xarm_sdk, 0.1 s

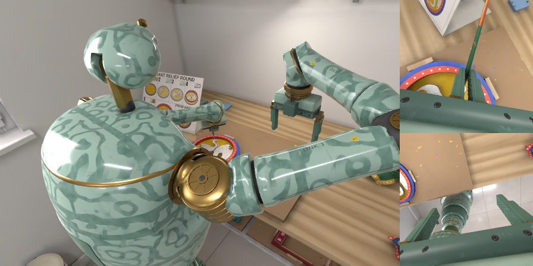R 416 -228 1146, 0 0 -100, 0 -100 0, 110. L 557 242 892, 35 47 -81, 82 -58 1, 8. Base. Camera -159 -475 1597, 54 61 -58, 68 -72 -13
right.set_servo_cartesian([416.3, -228.1, 1145.8, 180.0, -0.1, -0.1])
right.set_gripper_position(850)
left.set_servo_cartesian([557.2, 241.5, 892.3, 179.1, -35.8, 55.4])
left.set_gripper_position(59)
base.move(0.0, 0.0, 0.0)

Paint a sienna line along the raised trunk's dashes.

right.set_servo_cartesian([416.3, -228.0, 1145.8, 180.0, -0.1, -0.1])
left.set_servo_cartesian([558.1, 244.4, 891.7, 179.1, -35.9, 55.3])
left.set_gripper_position(3)
base.move(0.1, -0.3, 0.0)
